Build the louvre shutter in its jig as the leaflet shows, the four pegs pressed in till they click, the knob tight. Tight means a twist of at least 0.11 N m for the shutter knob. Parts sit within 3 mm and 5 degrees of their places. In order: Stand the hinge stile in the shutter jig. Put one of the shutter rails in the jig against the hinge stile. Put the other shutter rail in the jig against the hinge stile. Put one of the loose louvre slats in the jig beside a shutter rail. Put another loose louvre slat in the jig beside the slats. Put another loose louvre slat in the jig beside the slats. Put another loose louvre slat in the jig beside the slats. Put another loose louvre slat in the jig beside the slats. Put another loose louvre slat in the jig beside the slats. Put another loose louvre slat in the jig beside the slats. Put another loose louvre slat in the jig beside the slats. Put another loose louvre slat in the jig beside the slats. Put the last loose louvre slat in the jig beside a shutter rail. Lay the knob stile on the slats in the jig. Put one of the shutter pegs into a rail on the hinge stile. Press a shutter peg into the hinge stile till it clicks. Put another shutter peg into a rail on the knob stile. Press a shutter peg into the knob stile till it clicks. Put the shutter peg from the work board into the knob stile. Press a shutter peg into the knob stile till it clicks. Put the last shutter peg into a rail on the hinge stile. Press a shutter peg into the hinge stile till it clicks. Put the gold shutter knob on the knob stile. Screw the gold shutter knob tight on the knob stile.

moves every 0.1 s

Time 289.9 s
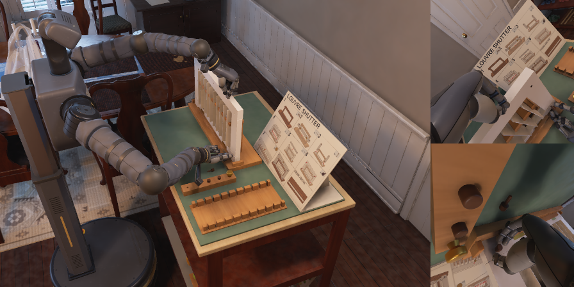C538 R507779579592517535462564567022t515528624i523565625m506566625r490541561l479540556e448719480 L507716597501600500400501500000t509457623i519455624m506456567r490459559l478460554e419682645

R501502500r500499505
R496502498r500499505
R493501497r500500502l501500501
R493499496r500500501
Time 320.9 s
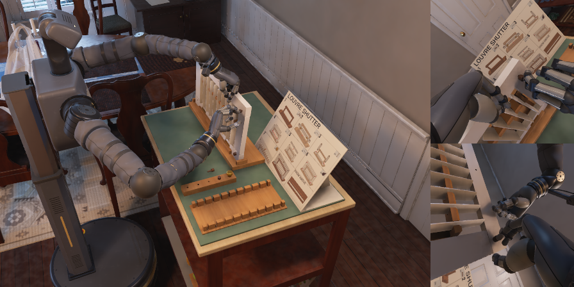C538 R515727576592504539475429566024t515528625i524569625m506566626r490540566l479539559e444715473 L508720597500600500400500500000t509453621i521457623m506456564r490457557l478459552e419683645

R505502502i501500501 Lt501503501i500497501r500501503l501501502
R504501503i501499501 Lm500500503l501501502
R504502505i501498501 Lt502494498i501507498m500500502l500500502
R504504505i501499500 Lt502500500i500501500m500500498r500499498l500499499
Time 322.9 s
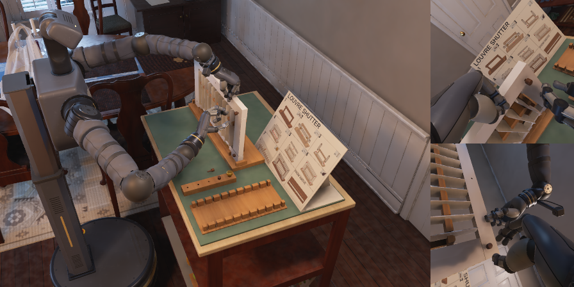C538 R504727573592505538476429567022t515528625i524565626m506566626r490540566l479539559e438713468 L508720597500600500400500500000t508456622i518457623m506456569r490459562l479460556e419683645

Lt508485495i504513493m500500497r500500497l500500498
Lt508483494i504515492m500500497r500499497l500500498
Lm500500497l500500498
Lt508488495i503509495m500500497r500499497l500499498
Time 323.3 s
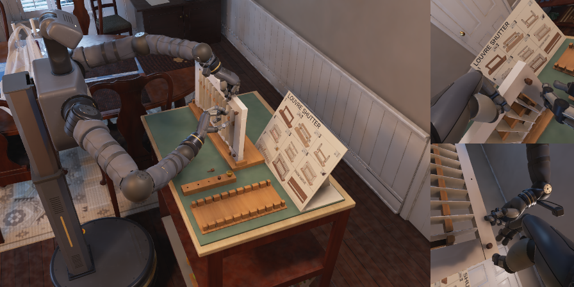C538 R504726573592505538476429567023t515528625i524566626m506566626r490540566l479539559e438713468 L508721597500600500400500500000t508453621i519464620m506456565r490458558l479459553e419683645

Lt506497500i501498501m500500497l500499498
Lt505503502i500492504m500499498r499499498
Lm500499501r499500501l500500501
Lt505502501m500500504r500500503l501501502
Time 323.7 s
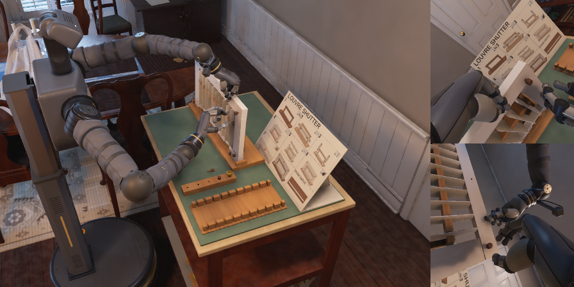C538 R504727573592505538476429567023t515528625i524566626m506566626r490540566l479539559e438713468 L508721597500600500400500500000t509455622i520461621m506455562r490458556l478458551e419683645

Li501496502r500501503l501501503
Lt504502500m500501503r500501503l501501502
Lm500500502
Li501496502l500501501
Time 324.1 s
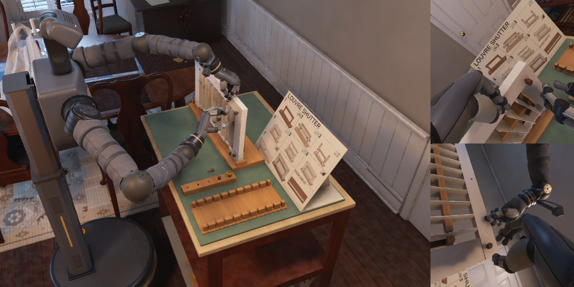C538 R504727573592505538476429567023t515528625i524566626m506566626r490540566l479539559e438713468 L508721597500600500400500500000t509455621i520461621m506456567r490459560l479459554e419683645

Lt503502501m500500501
Li502495502
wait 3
R509502501 Lt502501501
R518503501
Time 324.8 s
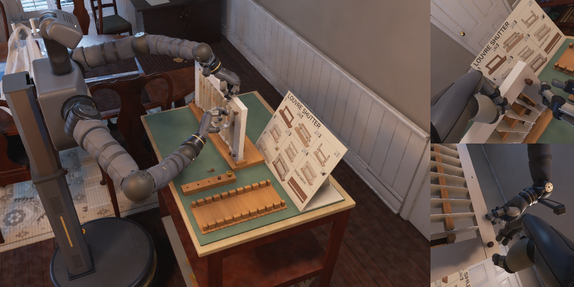C538 R506727574592505538476429566023t515528625i524566626m506566626r490540566l479539559e439714468 L508720597500600500400500500000t509456622i521460621m506456568r490459560l478460554e419683645

R518502503
R513502504e508499507 Lt502501500
R508501504e506498505
R506500503500500499500 Lt502501500i502496502
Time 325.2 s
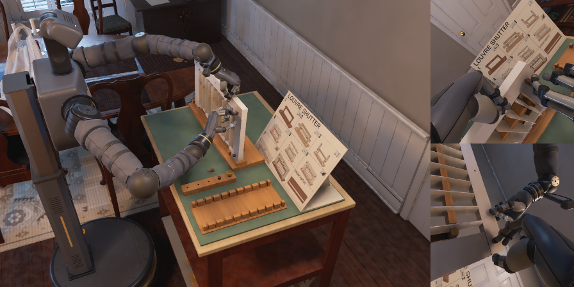C538 R511728575592505539476429566022t515528625i524565625m506566626r490540566l479539559e442714471 L508721597500600500400500500000t509456622i521460621m506456568r490459560l478460554e419683645

R506501502
R507501502
Ri500502501 Lt502502501i501493503m500500501r500500501l501500501
Ri500503501 Li500494502
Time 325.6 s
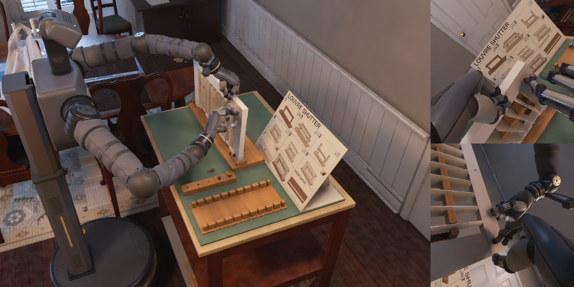C538 R512728575592504539475429566021t515528625i524564625m506566626r490540566l479539559e442714472 L508720597500600500400500500000t510456622i522455624m506456568r490459560l479460555e419683645

Lm500500501
R505501501i500504501 Lm500500501
Li500497501r500500501
Ri500504501
Ri500504501
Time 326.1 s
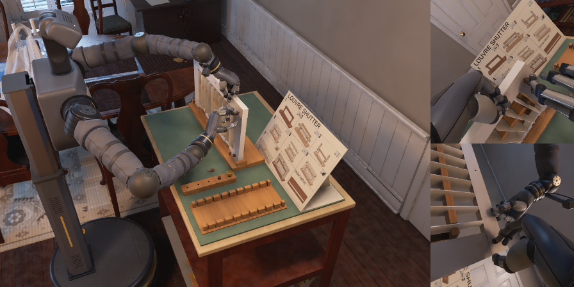C538 R512728575592504539475429566022t515528625i523564625m506566626r490540566l479539559e442714472 L508720597500600500400500500000t509457622i521455624m506456569r490459562l479460556e419683645

Ri500505501
hold
R505500501
R506500500
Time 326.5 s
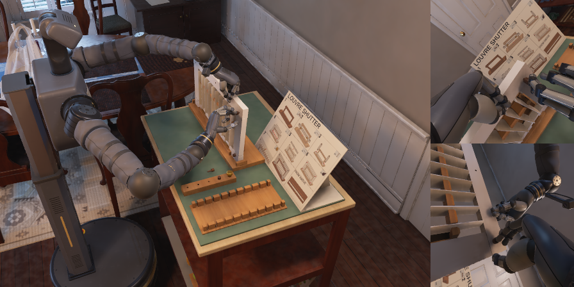C538 R512728575592505539475429566022t515528625i523565625m506566626r490540566l479539559e442714472 L508720597500600500400500500000t509457622i521455624m506456569r490459562l479460556e419683645

R507501499
R508501499 Ll500500501
R510501500i501503501
R513502502
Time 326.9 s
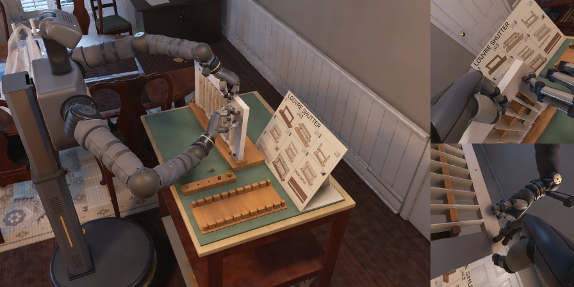C538 R514728575592504540475429566024t515528625i524568626m506566626r490540566l479539559e443715472 L508720597500600500400500500000t509457622i521455624m506456569r490459562l479460556e419683645

R514502503
R512503501i500499501
R509503500i500497500
R506502500499501501500i500495500
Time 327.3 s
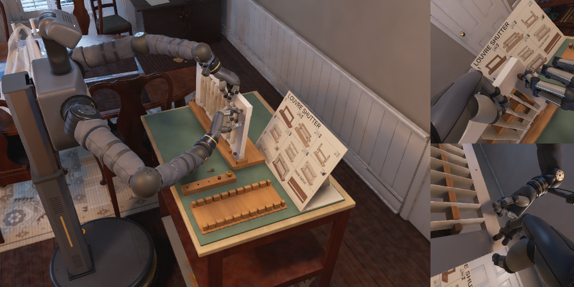C538 R516728575592504540475429566026t515528625i524572627m506566626r490540566l479539559e444715473 L508720597500600500400500500000t509457622i521455624m506456569r490459562l479460556e419683645

R505501502i500494499
R505501503i500493499
R504503503i499493499
R504506502i499494499
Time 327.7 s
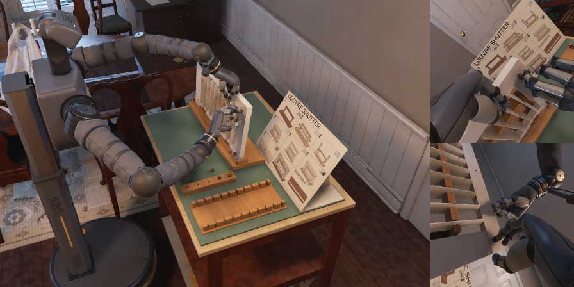C538 R516727576592504540475429566024t515528625i524568626m506566626r490540566l479539559e444715474 L508720597500600500400500500000t509457622i521455624m506456569r490459562l479460556e419683645

R505508501i499494499
R507508500
R508506498i500494499
R508504498i500494499
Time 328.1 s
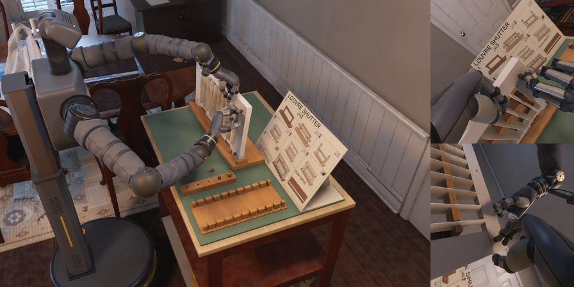C538 R516728576592504540474429566023t515528625i523566626m506566626r490540566l479539559e444715474 L508720597500600500400500500000t509457622i521455624m506456569r490459562l479460556e419683645

R507502498i500495498
hold
R502500502i501503500
R493497503i501508502
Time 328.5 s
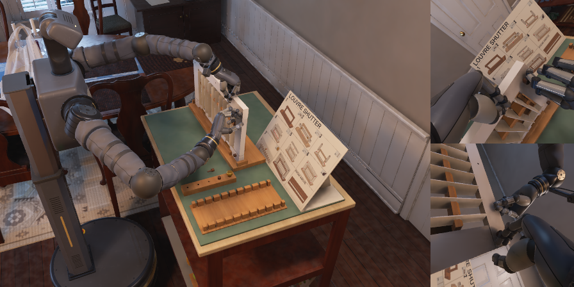C538 R517729575592505539475429566018t515528625i523556623m506566626r490540566l479539559e443715473 L509721597500600500400500500000t509457622i521455624m506456569r490459562l479460556e419683645

R484495502i501509503
R480496499i501511503
R479497496i502511503
R479497496
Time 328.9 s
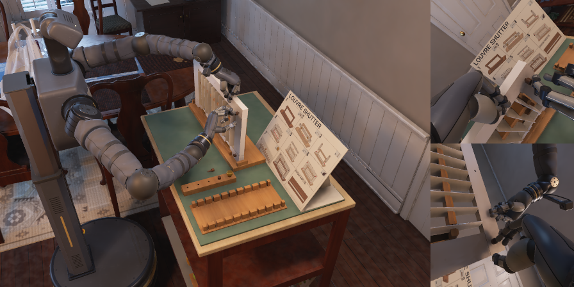C538 R510728574592505539476429567023t515528625i524567626m506566626r490540566l479539559e441714470 L509721597500600500400500500000t509457622i521455624m506456569r490459562l479460556e419683645

R480496498i500499500
R487497500
hold
hold
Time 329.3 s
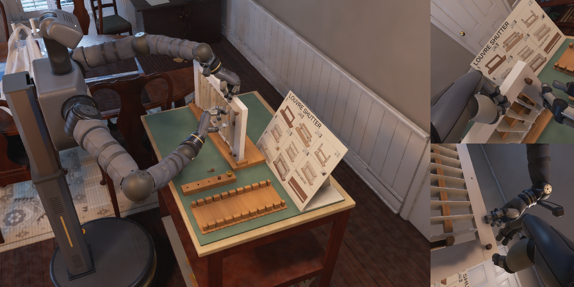C538 R504726574592505539476429567023t515528625i524566626m506566626r490540566l479539559e438713468 L509721597500600500400500500000t509457622i521455624m506456569r490459562l479460556e419683645

hold
R500500501
hold
L498499500
L498499499
hold
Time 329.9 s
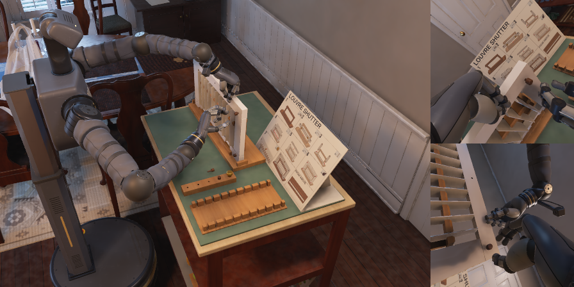C538 R504726574592505539476429567023t515528625i524566626m506566626r490540566l479539559e438713468 L508720597500600500400500500000t509457622i521455624m506456569r490459562l479460556e419683645

hold
hold
hold
hold
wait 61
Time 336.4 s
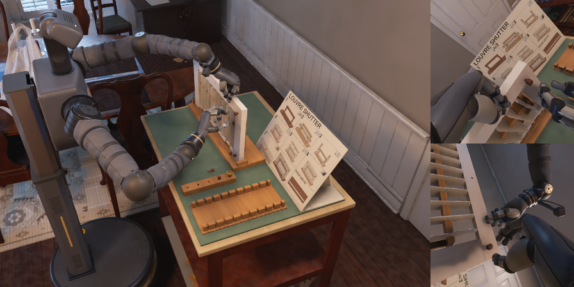C538 R504726574592505539476429567023t515528625i524566626m506566626r490540566l479539559e438713468 L508720597500600500400500500000t509457622i521455624m506456569r490459562l479460556e419683645

hold
hold
hold
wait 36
L498493499
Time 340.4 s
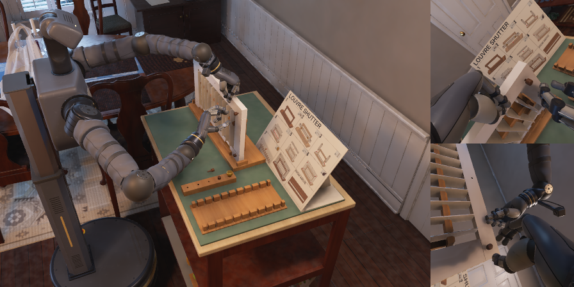C538 R504726574592505539476429567023t515528625i524566626m506566626r490540566l479539559e438713468 L508720597500600500400500500000t509457622i521455624m506456569r490459562l479460556e419683645

L496486497500501500500
L500483497500503500500
L507485499500505500500
L515491502500506500500
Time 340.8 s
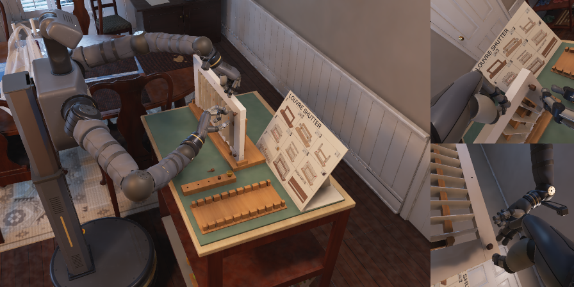C538 R504726574592505539476429567023t515528625i524566626m506566626r490540566l479539559e438713468 L509714596500600500400500506000t509457622i521455624m506456569r490459562l479460556e419681643

L518497503500506500500
L513503502500505500500
L507506500500505499500
L503508500
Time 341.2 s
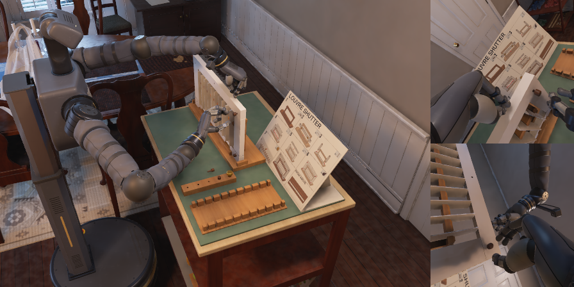C538 R504726574592505539476429567023t515528625i524566626m506566626r490540566l479539559e438713468 L515715597500600500401500514000t509457622i521455624m506456569r490459562l479460556e420683636

L502509501
L503512502500500500500
L504516502t502499500i501500500m500500501
L504517502t503492497i501508496m500500499r500500499l500500499
